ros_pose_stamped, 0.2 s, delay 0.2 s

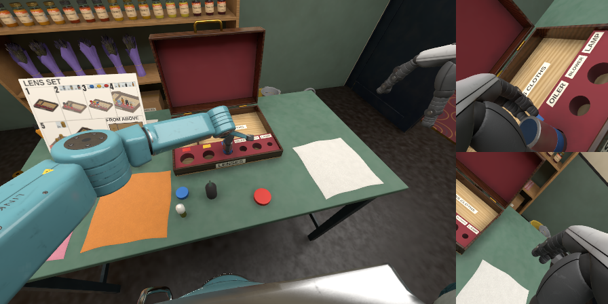R 381 -420 371, 0 0 -100, 100 0 0, 96, tips 15 -12 123, 21 106 124, 4 106 125. L 580 -78 85, 0 0 -100, -98 21 0, 52, tips 15 -13 124, 21 -80 126, 4 -80 126. Base. Head -8 50. Camera 123 -11 584, 64 -9 -77, -14 -99 0
right_pose: {position: {x: 0.3814, y: -0.4200, z: 0.3713}, orientation: {x: -0.707, y: -0.707, z: 0.000, w: 0.000}}
right_gripper: {position: 0.0960}
right_thumb: {thumb_x: 0.0150, thumb_y: -0.0120, thumb_z: 0.1231}
right_index: {index_x: 0.0212, index_y: 0.1056, index_z: 0.1243}
right_middle: {middle_x: 0.0040, middle_y: 0.1063, middle_z: 0.1253}
left_pose: {position: {x: 0.5805, y: -0.0777, z: 0.0849}, orientation: {x: -0.627, y: 0.779, z: 0.001, w: 0.000}}
left_gripper: {position: 0.0521}
left_thumb: {thumb_x: 0.0149, thumb_y: -0.0131, thumb_z: 0.1244}
left_index: {index_x: 0.0212, index_y: -0.0803, index_z: 0.1256}
left_middle: {middle_x: 0.0036, middle_y: -0.0802, middle_z: 0.1255}
base: {forward: 0.0000, left: 0.0000, turn_left: 0.000}
head: {pan: -0.141, tilt: 0.871}

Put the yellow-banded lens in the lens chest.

left_pose: {position: {x: 0.5803, y: -0.0769, z: 0.1117}, orientation: {x: -0.627, y: 0.779, z: 0.001, w: 0.000}}
left_gripper: {position: 0.0660}
left_thumb: {thumb_x: 0.0149, thumb_y: -0.0061, thumb_z: 0.1244}
left_index: {index_x: 0.0213, index_y: -0.0873, index_z: 0.1256}
left_middle: {middle_x: 0.0036, middle_y: -0.0872, middle_z: 0.1256}
